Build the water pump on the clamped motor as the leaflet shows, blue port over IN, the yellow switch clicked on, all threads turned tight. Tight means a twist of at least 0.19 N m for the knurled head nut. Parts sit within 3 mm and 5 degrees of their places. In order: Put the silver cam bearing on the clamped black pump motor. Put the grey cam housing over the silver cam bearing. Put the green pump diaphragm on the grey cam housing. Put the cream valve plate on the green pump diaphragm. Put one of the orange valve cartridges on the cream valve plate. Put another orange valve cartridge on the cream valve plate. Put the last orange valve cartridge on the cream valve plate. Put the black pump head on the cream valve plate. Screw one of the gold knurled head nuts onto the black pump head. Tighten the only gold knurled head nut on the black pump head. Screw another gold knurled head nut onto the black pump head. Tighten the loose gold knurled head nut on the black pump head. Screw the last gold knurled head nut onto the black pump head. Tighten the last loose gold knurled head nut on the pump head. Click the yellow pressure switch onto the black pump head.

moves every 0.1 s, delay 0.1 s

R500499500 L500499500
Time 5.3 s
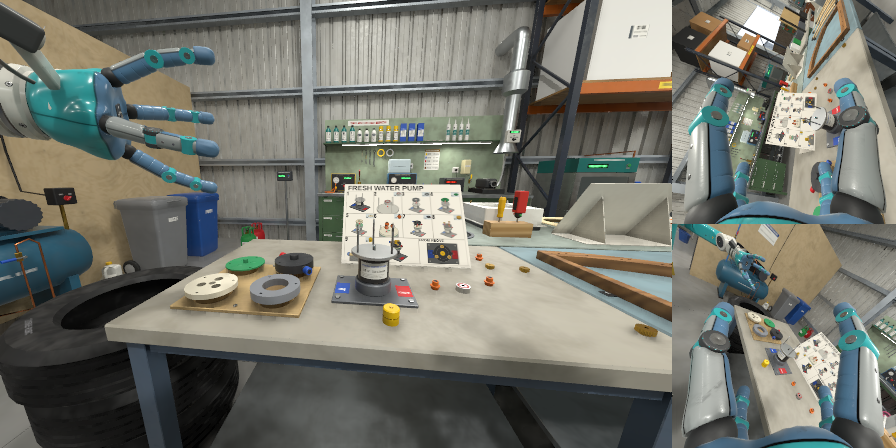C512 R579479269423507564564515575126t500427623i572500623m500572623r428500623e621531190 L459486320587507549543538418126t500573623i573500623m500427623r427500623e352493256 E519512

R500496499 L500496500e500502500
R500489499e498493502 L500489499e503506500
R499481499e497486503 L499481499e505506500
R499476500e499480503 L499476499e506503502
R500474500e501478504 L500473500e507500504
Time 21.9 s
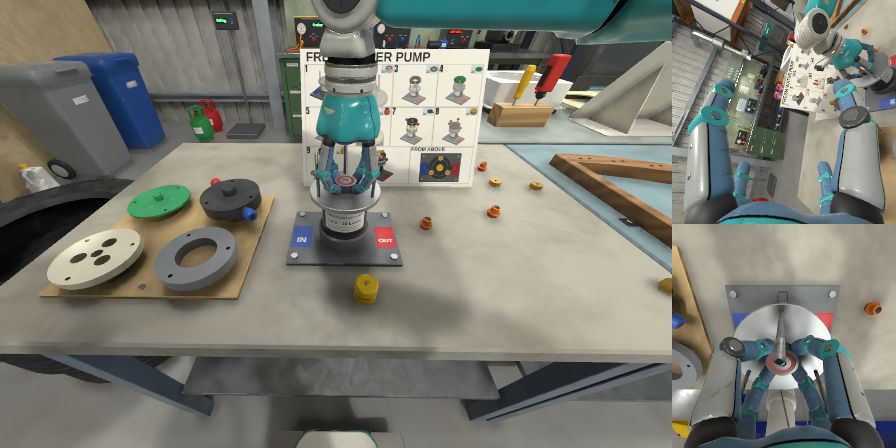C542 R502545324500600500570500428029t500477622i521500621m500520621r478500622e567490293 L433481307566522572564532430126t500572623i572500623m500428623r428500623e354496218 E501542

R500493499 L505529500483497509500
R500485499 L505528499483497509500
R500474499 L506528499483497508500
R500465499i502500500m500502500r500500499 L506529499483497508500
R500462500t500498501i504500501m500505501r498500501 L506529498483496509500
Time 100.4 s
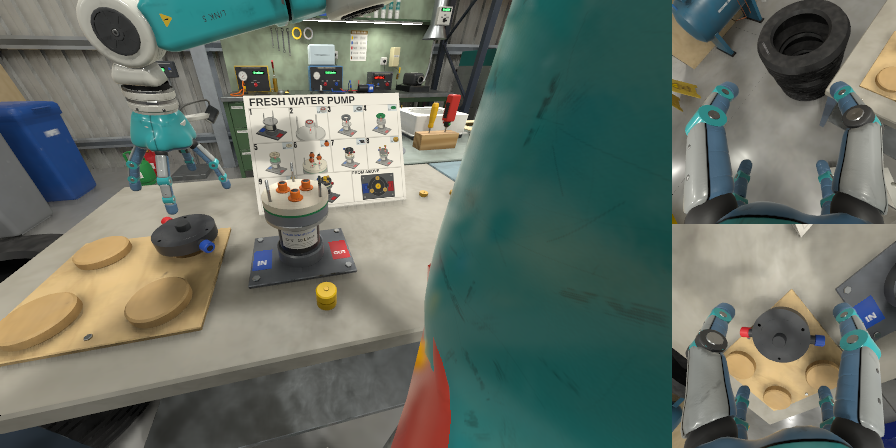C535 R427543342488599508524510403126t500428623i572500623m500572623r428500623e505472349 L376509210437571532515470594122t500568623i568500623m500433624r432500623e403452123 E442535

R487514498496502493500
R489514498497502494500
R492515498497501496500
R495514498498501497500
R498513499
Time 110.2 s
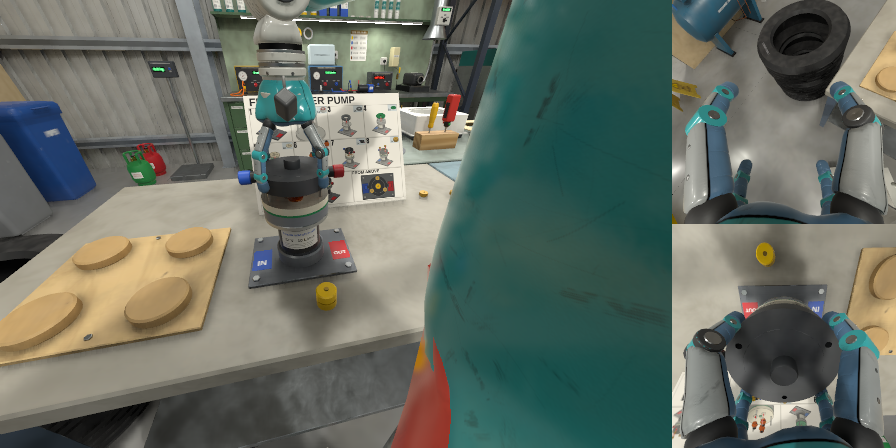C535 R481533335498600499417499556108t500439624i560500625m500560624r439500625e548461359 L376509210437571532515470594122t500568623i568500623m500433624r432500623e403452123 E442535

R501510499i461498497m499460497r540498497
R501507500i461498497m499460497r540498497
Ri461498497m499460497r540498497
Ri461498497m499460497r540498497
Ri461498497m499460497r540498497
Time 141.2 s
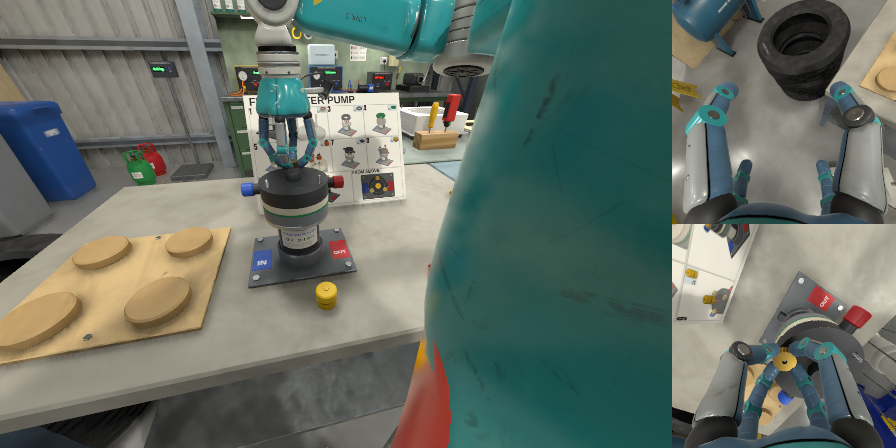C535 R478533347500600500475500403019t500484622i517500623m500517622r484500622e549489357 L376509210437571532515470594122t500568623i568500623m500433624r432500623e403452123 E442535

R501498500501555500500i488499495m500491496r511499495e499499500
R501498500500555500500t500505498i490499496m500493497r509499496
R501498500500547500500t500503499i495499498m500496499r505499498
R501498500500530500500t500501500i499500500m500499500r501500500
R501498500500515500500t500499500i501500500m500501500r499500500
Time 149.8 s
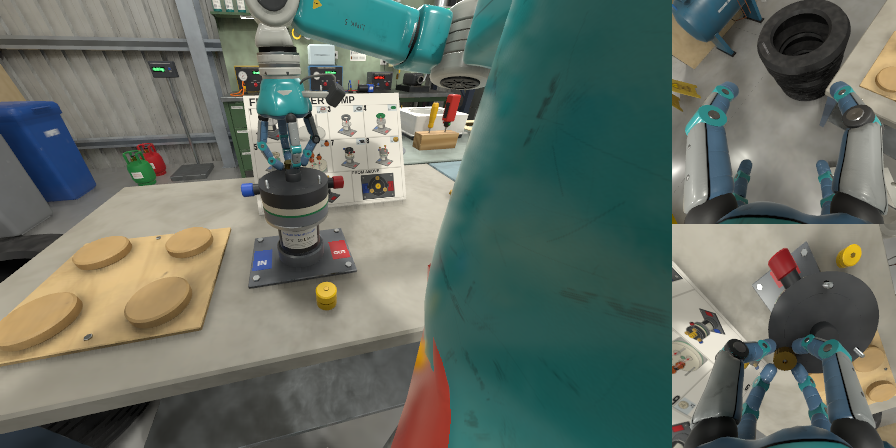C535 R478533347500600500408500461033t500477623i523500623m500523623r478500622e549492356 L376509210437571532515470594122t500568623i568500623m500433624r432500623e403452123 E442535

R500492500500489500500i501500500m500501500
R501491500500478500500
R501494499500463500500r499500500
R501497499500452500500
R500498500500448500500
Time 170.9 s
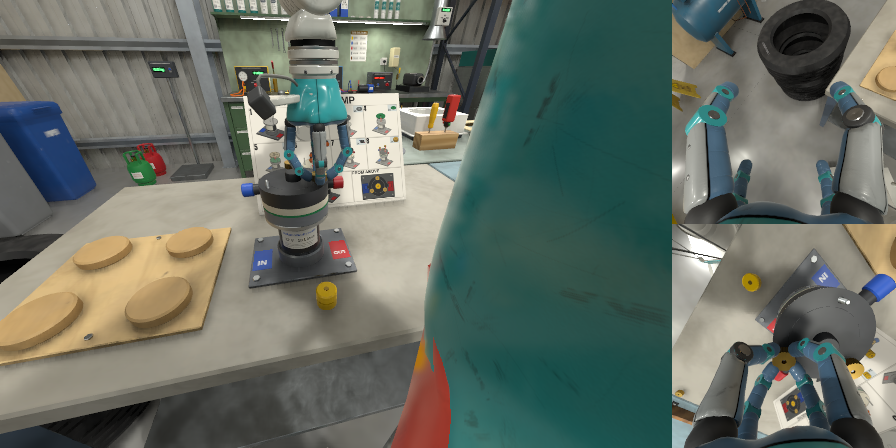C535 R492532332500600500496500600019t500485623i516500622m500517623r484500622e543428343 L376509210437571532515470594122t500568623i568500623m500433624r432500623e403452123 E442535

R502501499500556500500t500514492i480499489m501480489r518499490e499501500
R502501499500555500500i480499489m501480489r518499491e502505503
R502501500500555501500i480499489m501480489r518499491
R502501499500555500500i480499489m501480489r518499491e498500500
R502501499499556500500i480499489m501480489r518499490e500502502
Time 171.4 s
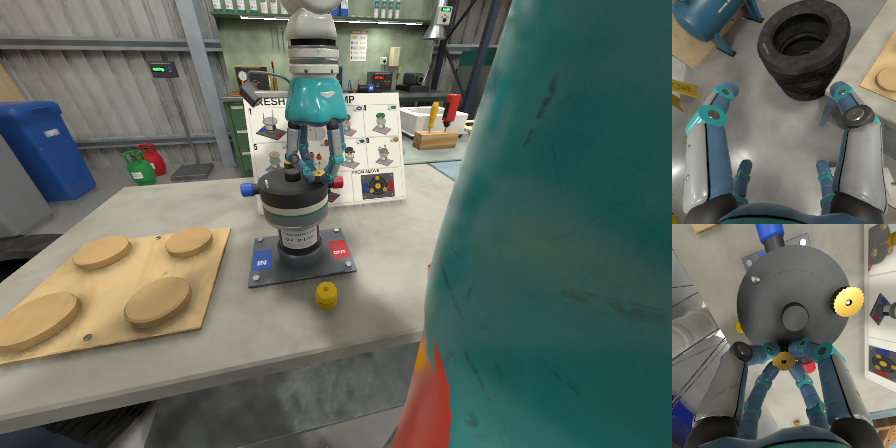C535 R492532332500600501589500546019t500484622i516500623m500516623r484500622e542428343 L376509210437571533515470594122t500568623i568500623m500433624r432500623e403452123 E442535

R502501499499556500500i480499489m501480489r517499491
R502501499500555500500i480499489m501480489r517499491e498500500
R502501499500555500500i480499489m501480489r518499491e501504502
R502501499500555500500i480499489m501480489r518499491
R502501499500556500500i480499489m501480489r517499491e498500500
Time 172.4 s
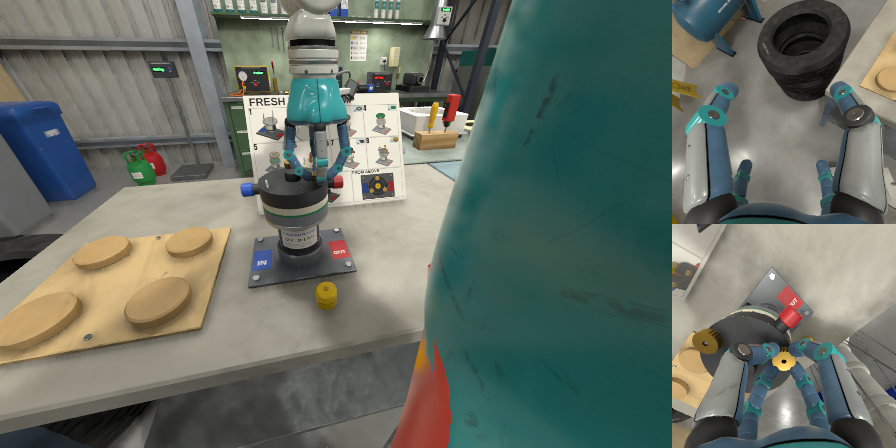C535 R492532332500600500497500400019t500484623i516500623m500516622r484500622e542428343 L376509210437571533515470594122t500568623i568500623m500433624r432500623e403452123 E442535

R501500499500556501500i480498489m502480489r518498490
R501500499499556500500i480498489m502480489r518498490e495497497
R501501499499552500500t500511494i485499492m501485492r514499493e501503502
R501501499500537500500t500504498i495500498m500495498r505500498
R501500499500520500500t500499500i501500500m500501500r499500500
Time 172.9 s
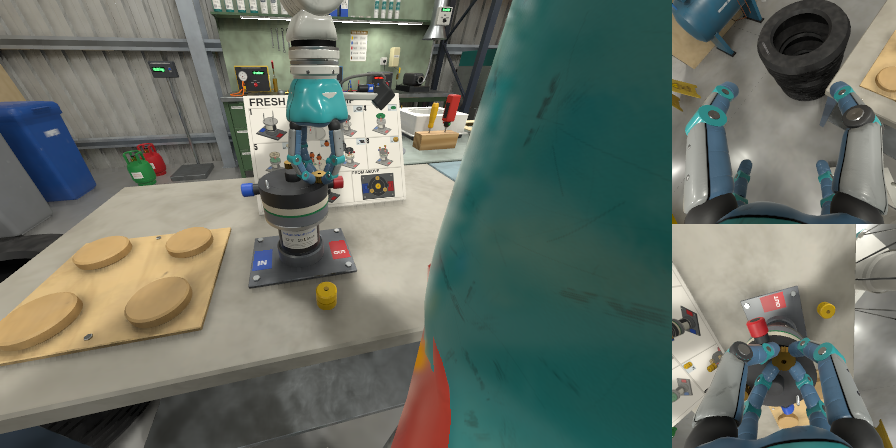C535 R492532332500600500419500442020t500484623i516500623m500517623r483500622e541427342 L376509210437571532515470594122t500568623i568500623m500433624r432500623e403452123 E442535

R501500499500509500500t500498500i502500500m500502500r498500500
Rt500497500i503500500m500503500r497500500
Rt500496500i504500500m500504500r496500500
Rt500494500i506500500m500506500r494500500
Rr496500500
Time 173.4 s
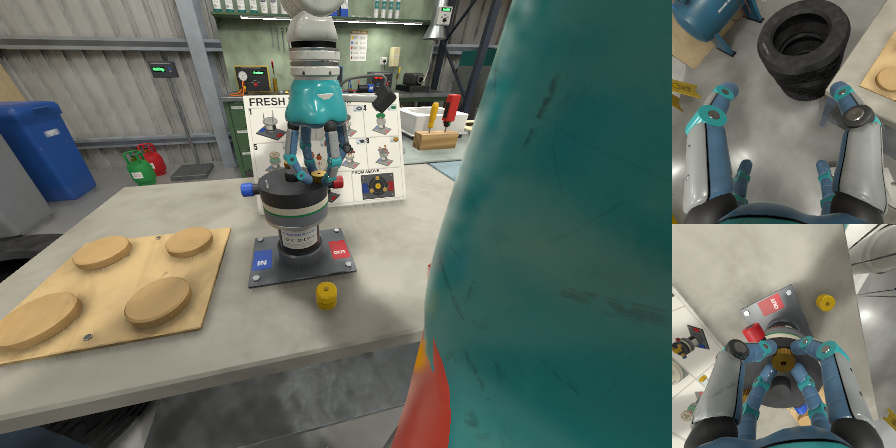C535 R492533331500600500414500448028t500480623i520500623m500521623r479500622e541427342 L376509210437571532515470594122t500568623i568500623m500433624r432500623e403452123 E442535

R500497500500497500500i504500500
R500492500500489500500r499500500e507502502
R500489500500478500500r499500500e511503503
R501493499500463500500r499500500e508503503
R501497499500452499500r499500500e504505504
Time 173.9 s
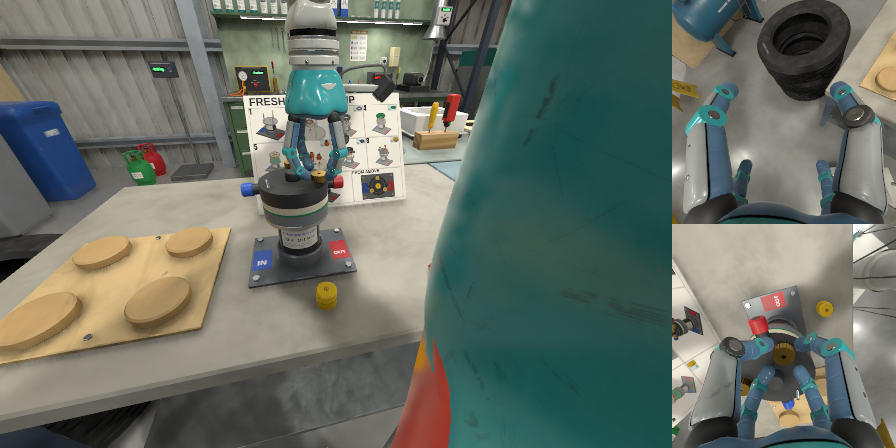C535 R492530331500600500437500423036t500476623i525500623m500525623r476500622e545428343 L376509210437571532515470594122t500568623i568500623m500433624r432500623e403452123 E442535

R500499500500448499500r500500501
R500499501500447500500
R501499500500447500500
R501499499500447500500e504506503
R501499499500447500500
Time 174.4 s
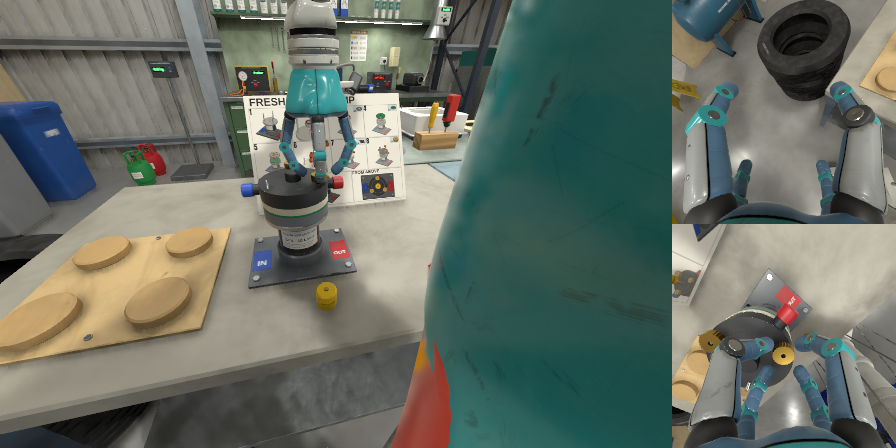C535 R492530332500600500521500402036t500476623i525500623m500525623r475500623e546430344 L376509210437571532515470594122t500568623i568500623m500433624r432500623e403452123 E442535

R501499500500447500500
R500498500500447500500e502505503
R500499499500448499500
R501499499500448500500
R501499500500447500500e499498498
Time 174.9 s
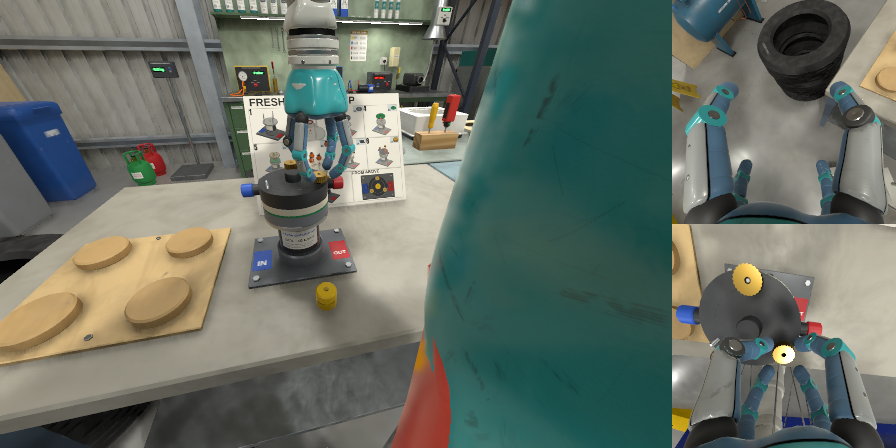C535 R492530331500600500597500475036t500476623i525500623m500525623r475500623e548432346 L376509210437571532515470594122t500568623i568500623m500433624r432500623e403452123 E442535

R501499500500447500500
R500498500500447500500
R500499500500447500500
R500499500500447499500
R501499499500447499500e498498499
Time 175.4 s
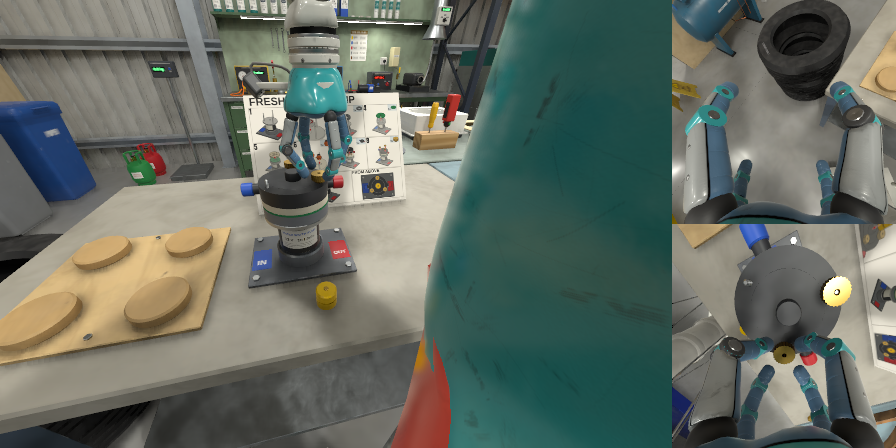C535 R492530331500600500573500568036t500476623i525500623m500525623r475500623e548432345 L376509210437571532515470594122t500568623i568500623m500433624r432500623e403452123 E442535

R501499499500448500500
R500499500500448500500
R500499500500447500500
R501498500500447500500e499499499
R501498500500447499500
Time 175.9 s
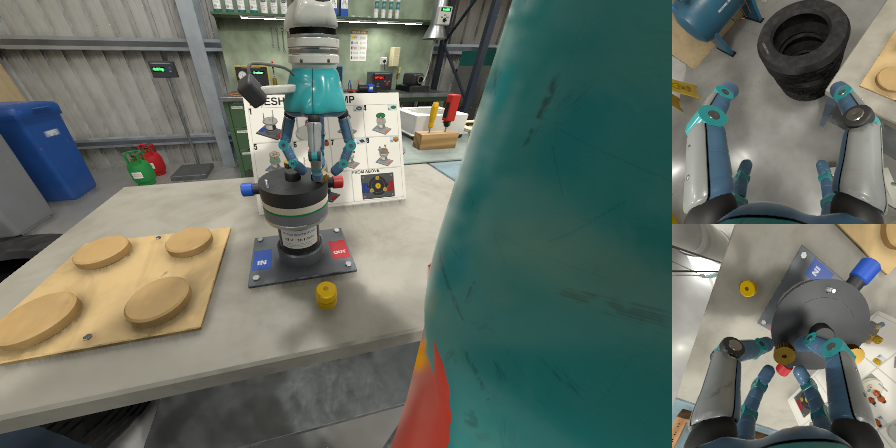C535 R492530331500600500492500600036t500476623i525500623m500525623r475500623e548432345 L376509210437571532515470594122t500568623i568500623m500433624r432500623e403452123 E442535

R500499499500447499500
R500499499500447499500
R501499500500447500500
R501499500499447500500e500499500
R501499500500447499500
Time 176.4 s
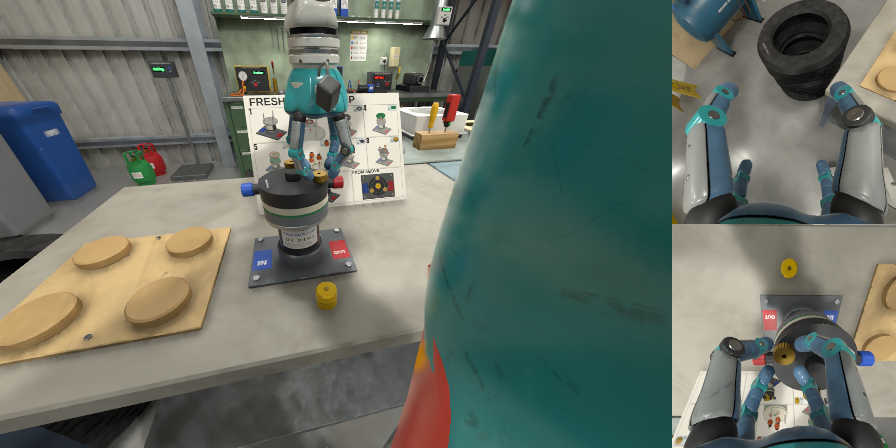C535 R492530331500600500407500537036t500476623i525500623m500525623r475500623e548432345 L376509210437571532515470594122t500568623i568500623m500433624r432500623e403452123 E442535

R500500500500453500500t500506500i494500500m500494500r505500499
R500505499500466500500t500510500i490500500m500490500r505500499
R501507500500479500500t500504500i493500500m500493500r505500500
R501504500500490500500t500504500i495500500m500495500r504500500
Rt500499500i497500500m500501500r504500500
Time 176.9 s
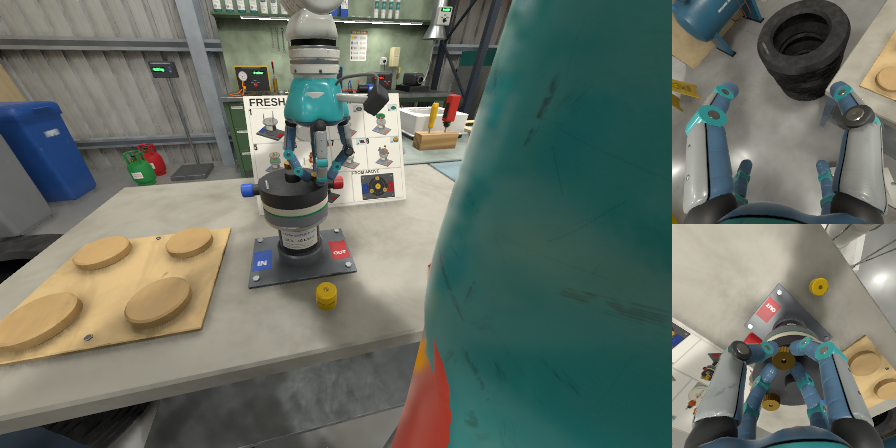C535 R492532331500600500402500482023t500482623i517500623m500518623r480500623e546433346 L376509210437571532515470594122t500568623i568500623m500433624r432500623e403452123 E442535

Ri501500500r505500500
Rt500503498i495500497m500494497r504500498
R501499500500509500500t500508497i489500495m500488495r510500495
R501499499500530500500m500488495
R501499499500548500500
R501499499500554500500
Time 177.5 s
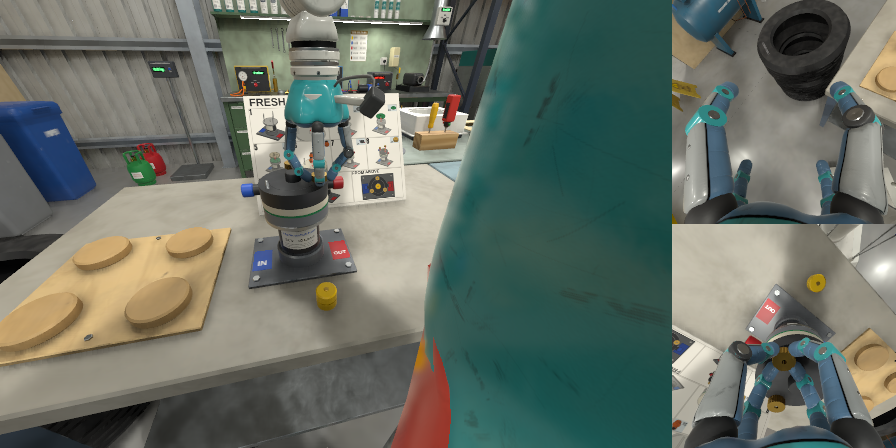C535 R492533331500600500401500512020t500484623i516500623m500517623r483500623e545432345 L376509210437571532515470594122t500568623i568500623m500433624r432500623e403452123 E442535

R501499500500555500500e498498498
R501499500500555500500t500507497i489500495m500488495r511500495
R501499500500556501500
R501499500501555501500t500508496i487500494m500486494r512500495
R501498499500555500500i486500493m500486493r512500494
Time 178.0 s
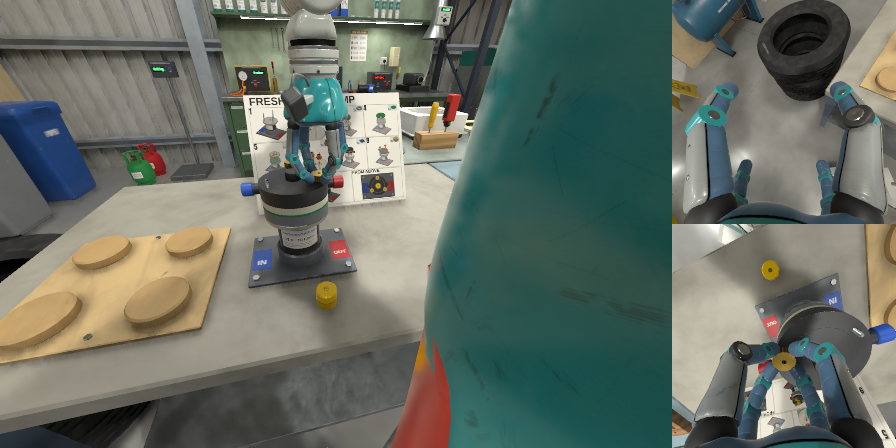C535 R492532331500600500461500592020t500484623i516500623m500517623r483500622e543429343 L376509210437571532515470594122t500568623i568500623m500433624r432500623e403452123 E442535

R501499499500555500500t500509496m500485493e495495497
R501499499500555500500r513500494
R502498499500555501500r512500494e501500500
R502498499500555501500e502502501
R502499499500555500500e500501500
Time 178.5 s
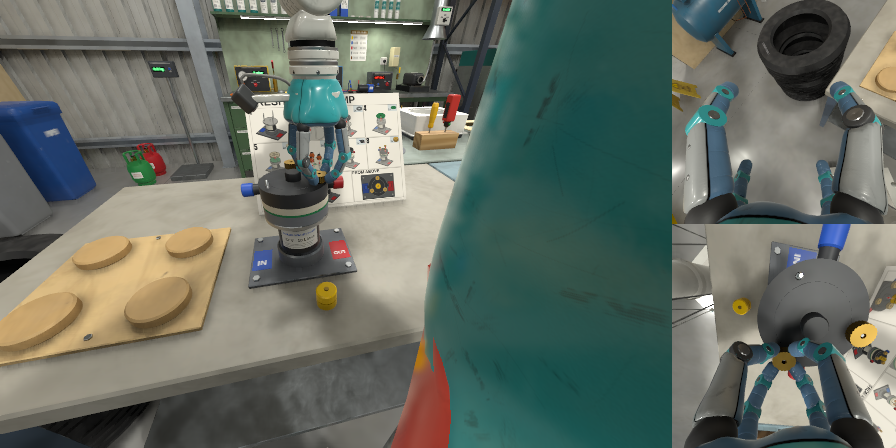C535 R492532332500600500551500586019t500484623i516500623m500517623r483500622e542428342 L376509210437571532515470594122t500568623i568500623m500433624r432500623e403452123 E442535

R501499499500556500500e501503502
R501498499500556500500
R502498499500555500500
R501499499500555500500e501501501
R501498499500555500500
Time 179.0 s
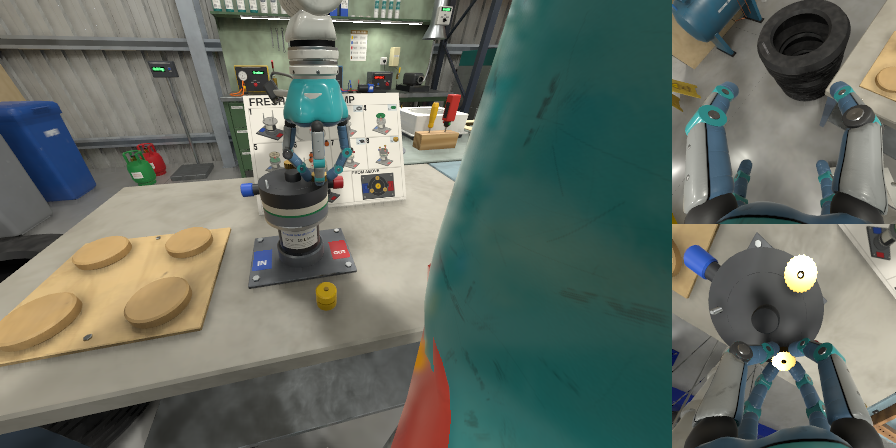C535 R492532332500600500599500488019t500484623i516500623m500516623r483500622e542428342 L376509210437571532515470594122t500568623i568500623m500433624r432500623e403452123 E442535

R501498499500555501500e499498499
R501499498501555500500e501502502
R501498498500555500500
R501498499500555501500e499498498
R501498499500555500500e501501501
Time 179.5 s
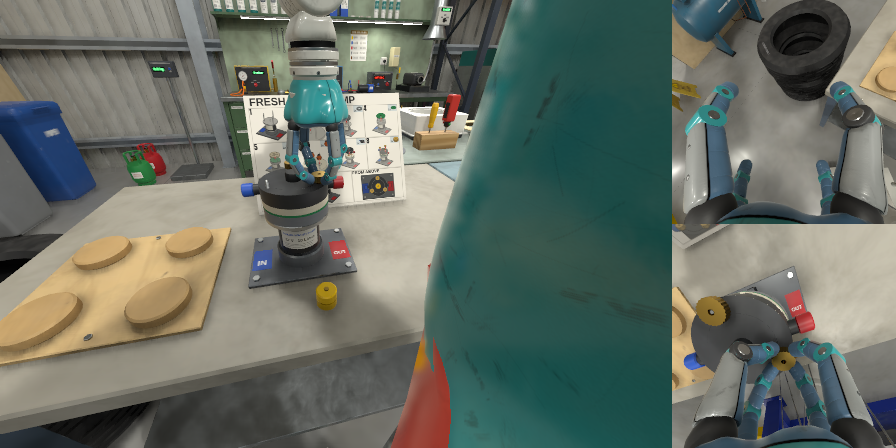C535 R492532331500600500540500408019t500484623i516500623m500516623r483500622e542427342 L376509210437571532515470594122t500568623i568500623m500433624r432500623e403452122 E442535

R501498499500555500500e501501501
R501499499500556501500
R501498499500556501500e499499499
R500498499500555500500t500508496i488500494m500488494r510500496e502503502
R500498499500548500500t500505498i493500497m500493497r506500498
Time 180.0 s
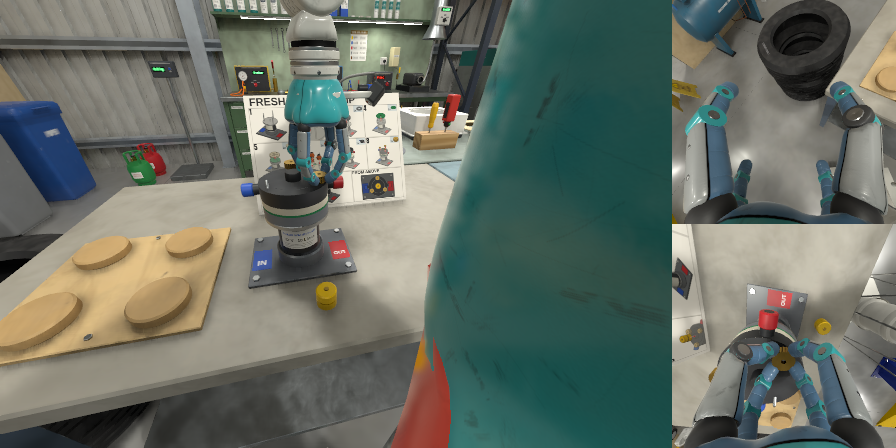C535 R492533332500600500440500420019t500484623i516500623m500516623r483500622e542428342 L376509210437571532515470594122t500568623i568500623m500433624r432500623e403452123 E442535

R501498499500531500500t500501500i499500500m500499500r501500500
R500498499500515500500t500499500i501500500m500501500r499500500
R501499500500506500500t500498500i502500500m500502500r498500500
R501499500t500497499i503500499m500503499r497500499
Rt500494500i507500500m500506500r494500500
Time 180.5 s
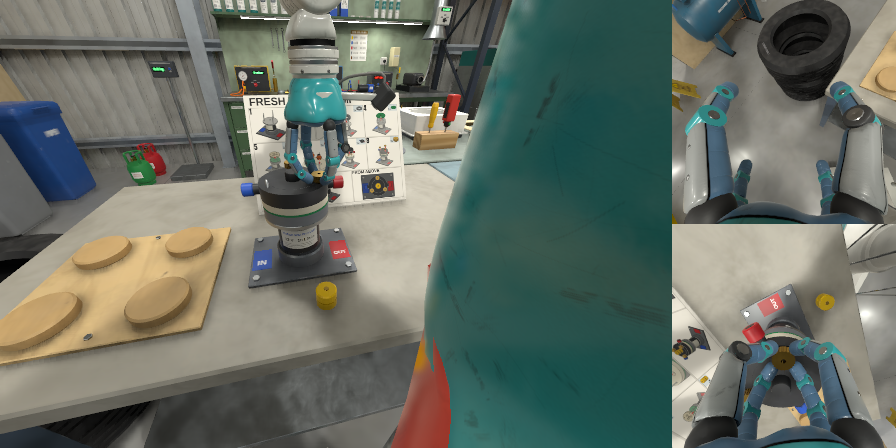C535 R492532331500600500413500451024t500482623i518500623m500519623r481500623e541427342 L376509210437571532515470594122t500568623i568500623m500433624r432500623e403452123 E442535

Rm500506500r494500500
Rt500496500r497500500
R500497500500496500500m500502500r499500500
R500493499500489500500
R501491499500477500500
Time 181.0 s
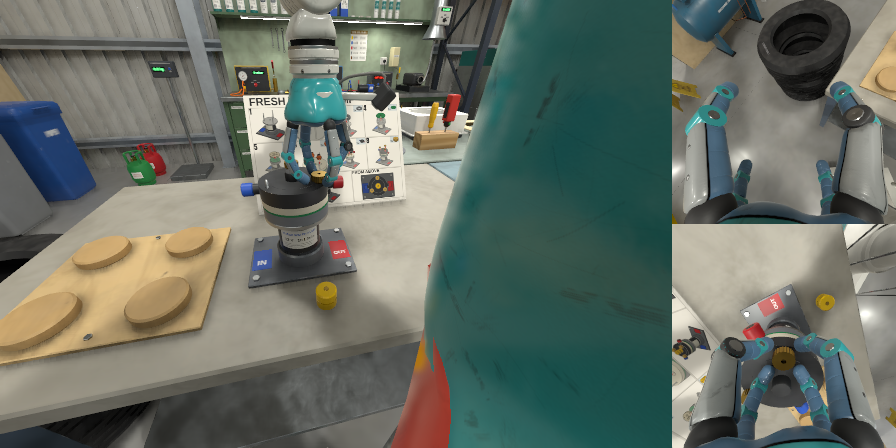C535 R492532332500600500416500446036t500476623i524500623m500525623r476500623e542426342 L376509210437571532515470594122t500568623i568500623m500433624r432500623e403452123 E442535

R501494500500461500500e509506505
R500497500500451500500e507508506
R501499500500448500500
R501499500500447500500
R500499499500447500500
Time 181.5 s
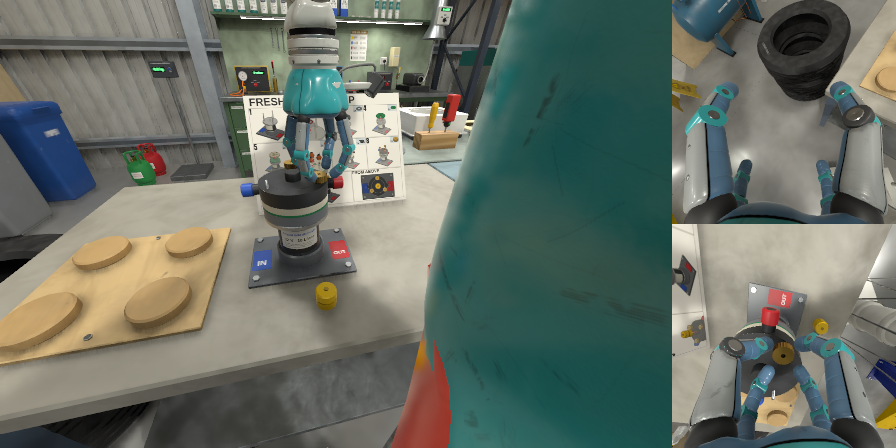C535 R492530331500600500481500402036t500475623i524500623m500525623r476500623e546429344 L376509210437571532515470594122t500568623i568500623m500433624r432500623e403452123 E442535

R500499500500447500500e502506503
R501499500500447500500
R501499500500447499500
R500499499500447500500e502505503
R500499499500447500500
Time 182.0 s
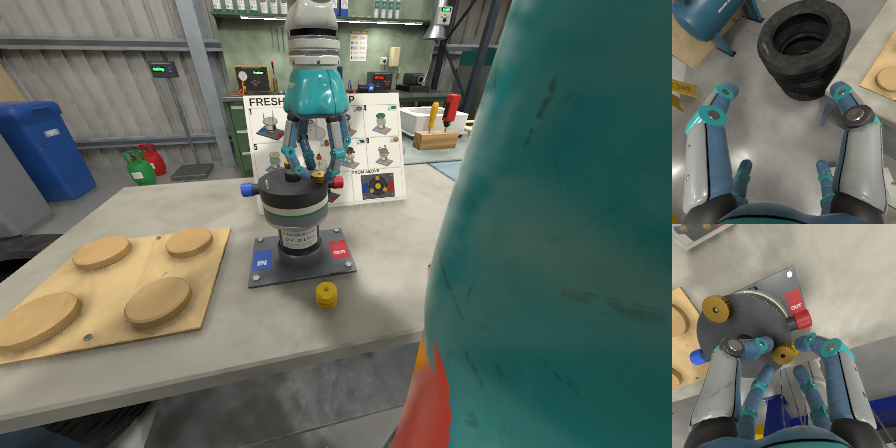C535 R492530331500600500573500431036t500475623i524500623m500525623r476500623e547432345 L376509210437571532515470594122t500568623i568500623m500433624r432500623e403452123 E442535

R501499500500447500500
R501499500500447500500e499498499
R501498499500447500500
R501498499500447500500
R500499500500447500500
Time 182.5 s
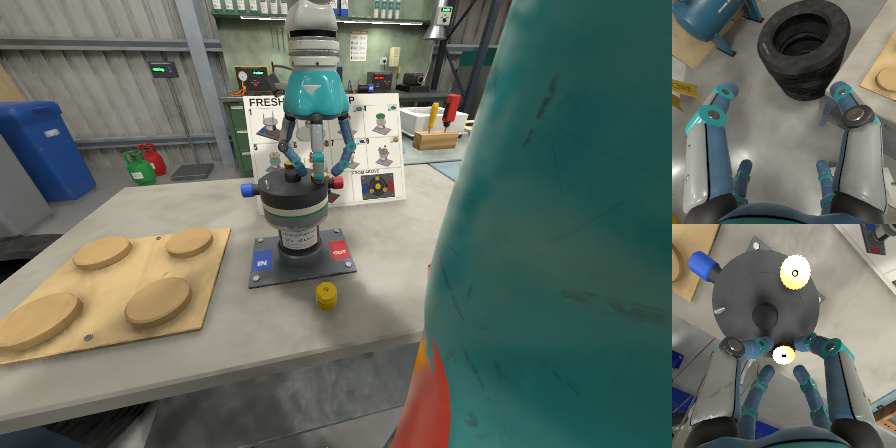C535 R492530331500600500597500525036t500475623i524500623m500525623r476500623e548432345 L376509210437571532515470594122t500568623i568500623m500433624r432500623e403452123 E442535

R500499500500447499500
R501499500500447499500e498498499
R501499500500447500500
R500499500500447500500
R500499500500447500500
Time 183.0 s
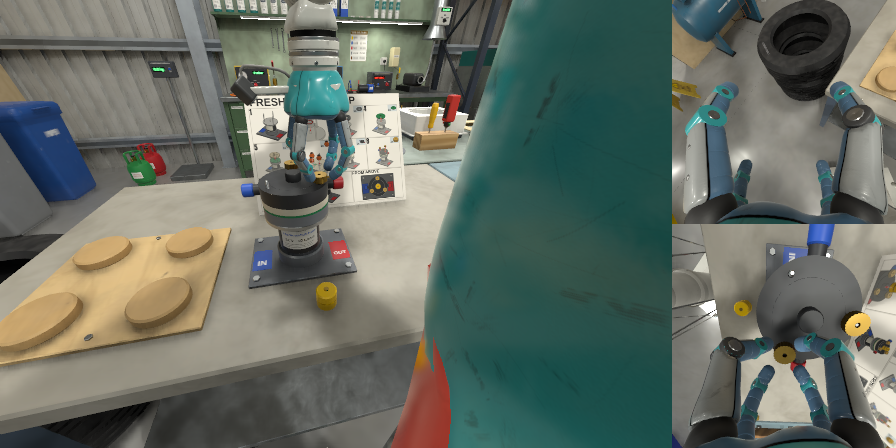C535 R492530331500600500540500592036t500475623i524500623m500525623r476500623e547432345 L376509210437571532515470594122t500568623i568500623m500433624r432500623e403452123 E442535

R501499500500447500500
R501498499500447499500e499498499
R501498499500447499500
R500499500500447500500
R500499500499447500500
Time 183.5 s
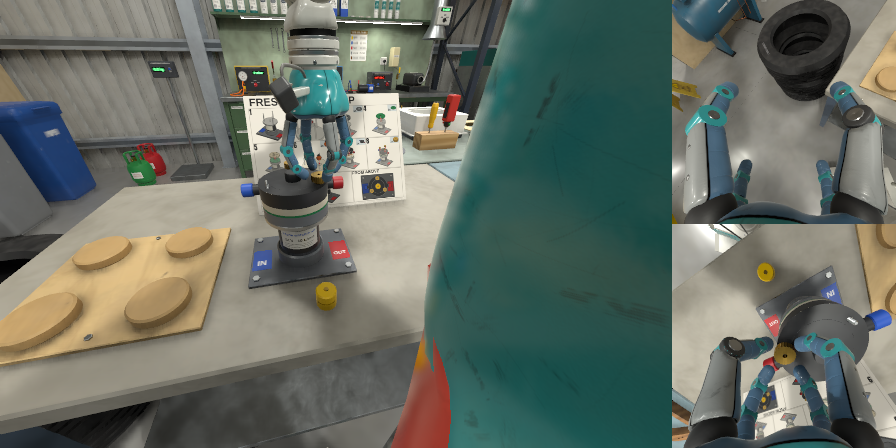C535 R492530331500600500436500577036t500475623i524500623m500525623r476500623e548432346 L376509210437571532515470594122t500568623i568500623m500433624r432500623e403452123 E442535

R501499500500447500500
R501499499500447500500
R500501499500453499500t500507500i495500500m500493500r507500500e496498499
R500505500500467499500t500510500m500490500r510500500
R500506500500481500500t500505500i495500500m500495500r505500500
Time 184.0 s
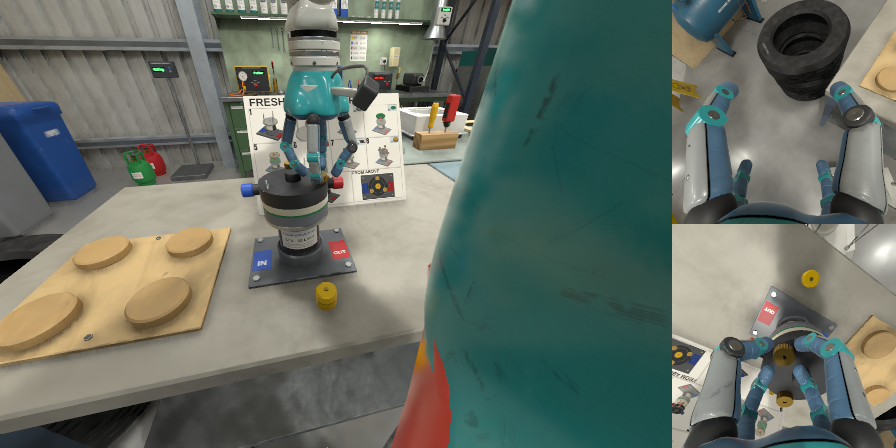C535 R492531331500600500400500495030t500479623i523500623m500522623r478500623e546432346 L376509210437571532515470594122t500568623i568500623m500433624r432500623e403452123 E442535

R501504500500492500500t500504500i495500500m500495500r505500500
Rt500499500i495500500m500499500r500500499
Rt500504499i495500498m500494498r506500498
R501499499500500500500t500508496i491500495m500488494r511500495
R501499499500510500500
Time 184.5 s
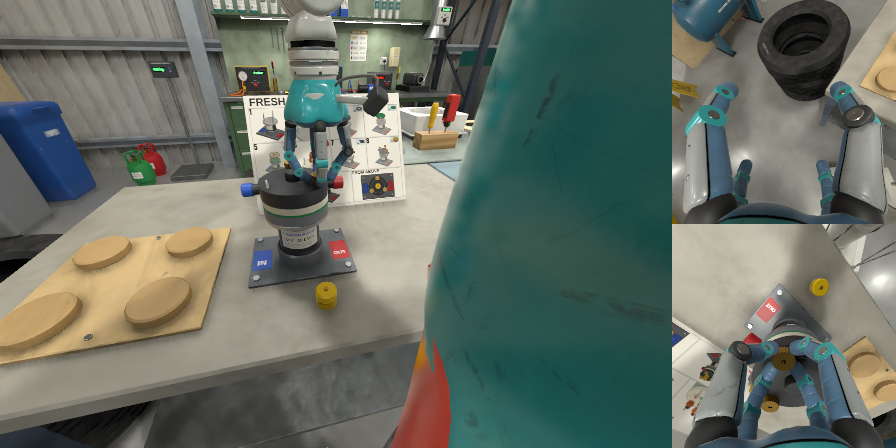C535 R492532332500600500401500483021t500483623i517500623m500518624r482500623e546433346 L376509210437571532515470594122t500568623i568500623m500433624r432500623e403452123 E442535

R501499499500532500500
R501498499500549500500
R501498499500555501500m500488494r511500495
R501498499500555501500i493500497m500489495r510500495
R501498499500555500500t500507497i492500496m500487494r511500495e497497498
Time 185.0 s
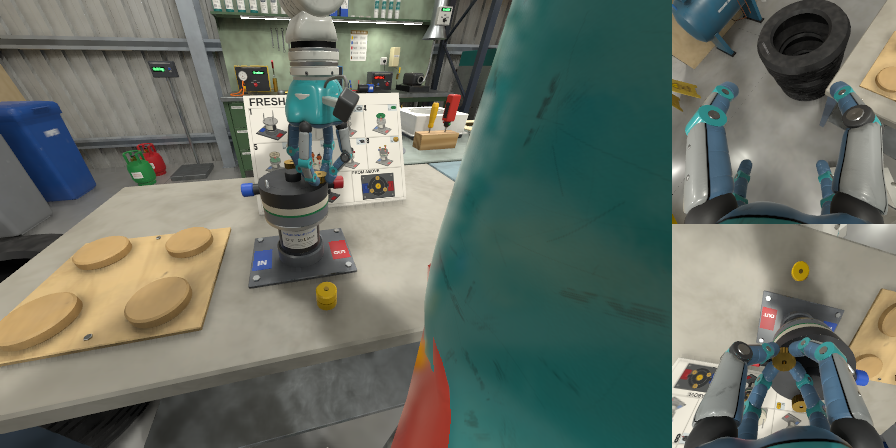C535 R492533331500600500416500554020t500484623i517500622m500517623r483500623e544430344 L376509210437571532515470594122t500568623i568500623m500433624r432500623e403452123 E442535

R501498499500555500500t500508496i490500495m500486493r513500494
R501498499500555500500t500509495i488500494m500484492r514500493
R501498499500555500500
R501498499501555500500
R501498499501555501500t500509496e500500500
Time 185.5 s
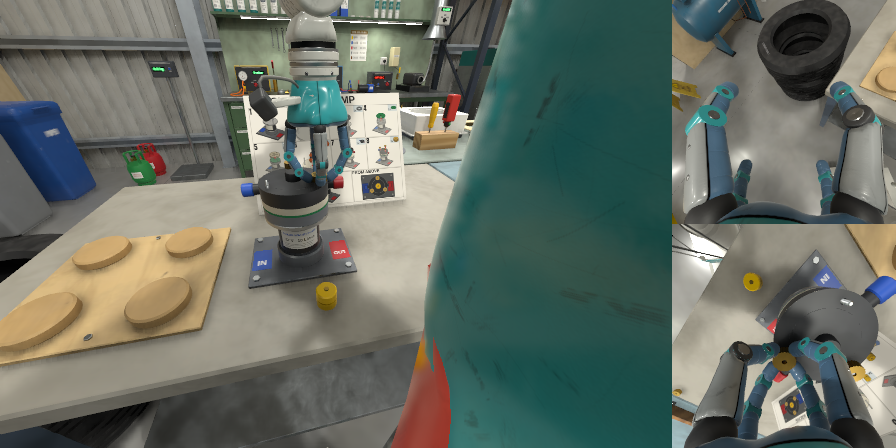C535 R492533331500600500494500600019t500484622i517500622m500517623r484500622e542428343 L376509210437571532515470594122t500568623i568500623m500433624r432500623e403452123 E442535

R501498499500555501500e504504503
R501498500500555501500
R501498499500556500500e500500500
R501498499500556500500e503503502
R501498499500555501500t500508496i490500495m500487493r511500495
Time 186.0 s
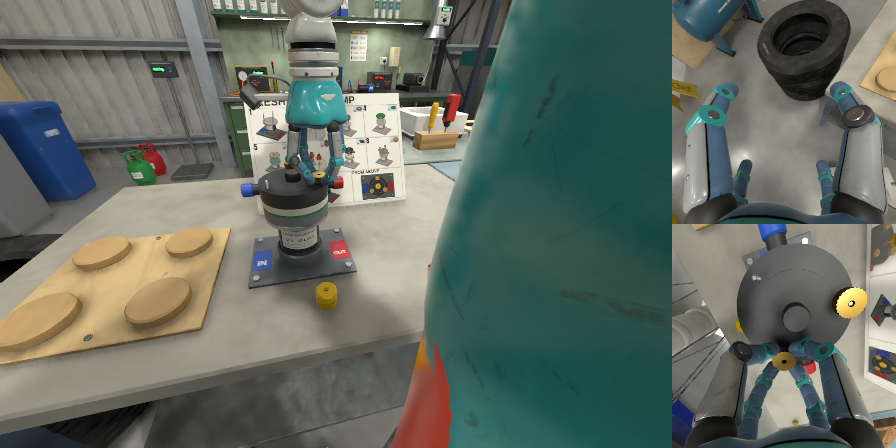C535 R492533332500600500589500546019t500484623i517500622m500516623r484500622e542428343 L376509210437571532515470594122t500568623i568500623m500433624r432500623e403452123 E442535

R501498499500555501500i492500496m500488494r510500495e500500500
R501498499500555500500t500507497m500489495r509500496e501502501
R501498499500555500500t500508496i491500496m500487494r511500495
R501498499500555500500t500509495i489500495m500486493r512500494e498498498
R501498499501555500500t500507497i493500497m500490495r509500496e502502502
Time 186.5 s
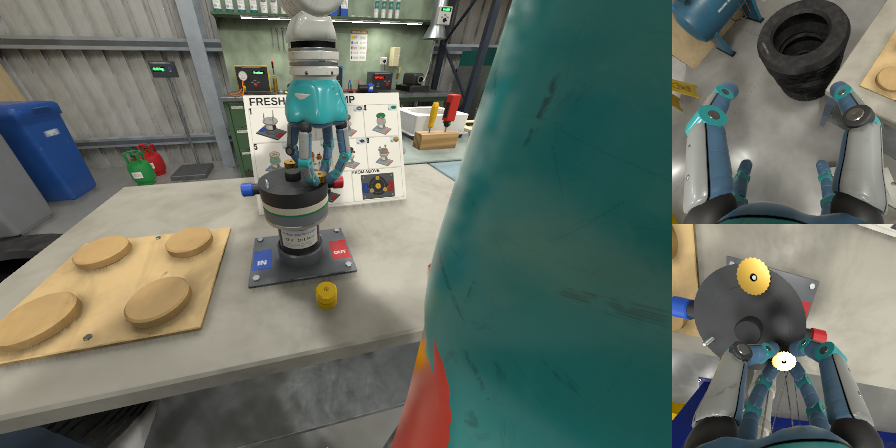C535 R492533331500600500590500456019t500484623i517500622m500516623r484500622e542428342 L376509210437571532515470594122t500568623i568500623m500433624r432500623e403452122 E442535

R501498499501555500500t500508496i492500496m500489494r510500495
R501498499500555501500t500509496i490500496m500487494r512500495e499498499
R501498499500556501500t500507497i493500497m500490495r509500496e502502502
R501498499500556500500t500508496
R501498499500555500500t500509496i491500496m500488494r511500495e499499499
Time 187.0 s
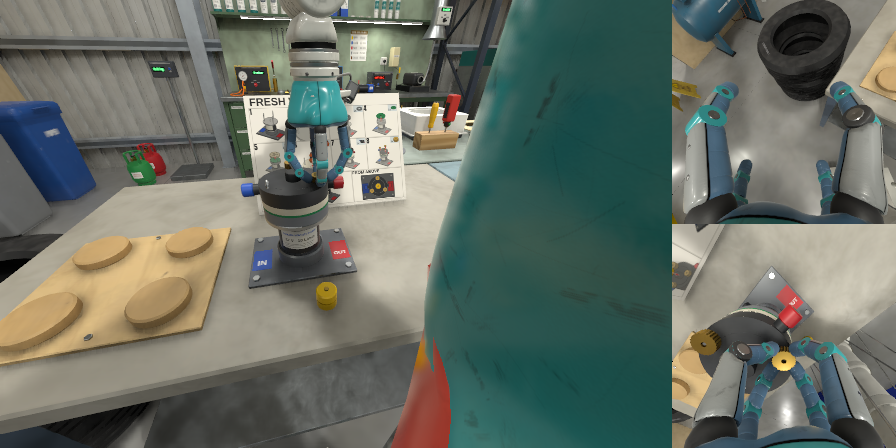C535 R492533331500600500496500400020t500483623i517500622m500516623r483500623e542428342 L376509210437571532515470594122t500568623i568500623m500433624r432500623e403452123 E442535

R501498499500555500500t500510495i490500495m500486493r513500494e503502501
R501498499500555501500t500507497i494500498m500490496r509500496
R501498499500547501500t500504498i497500499m500495498r505500498
R501498499500529500500t500501500i499500500m500499500r501500500e498498499
R501498499500514500500t500498500i501500500m500501500r499500500
